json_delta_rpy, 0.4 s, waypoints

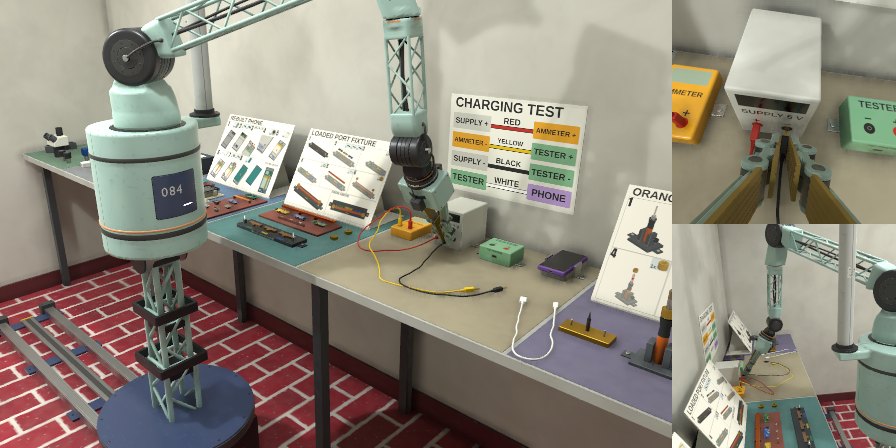R 587 602 56, 0 54 -84, 100 0 0, 10. Base. Camera 1479 -757 670, -66 67 -34, 71 70 -1

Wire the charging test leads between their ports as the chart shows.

{"arm": {"position": {"x": 0.9, "y": 10.1, "z": 0.4}, "rotation": {"roll": 0.1, "pitch": -0.1, "yaw": 0.0}, "grip": 0.00}}
